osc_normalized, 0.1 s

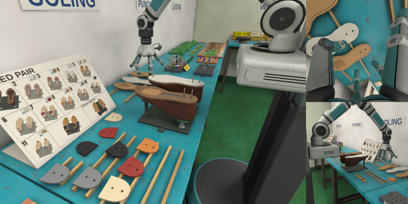R 621 -66 911, 0 1 -100, -15 99 1, 87, tips 0 -51 146, 112 -36 130, 30 42 147, -30 42 147, -110 -36 132. Base. Camera 208 773 1209, 36 -80 -48, -91 -40 -1

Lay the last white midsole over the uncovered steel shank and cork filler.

[0.105, -0.073, -0.069, -0.001, 0.002, 0.008, -0.09, 0.000, 0.000, 0.000, 0.000, 0.000, 0.000, 0.000, 0.000, 0.000, 0.000, 0.000, 0.000, 0.000, 0.000, 0.000, 0.000, 0.000, 0.000]
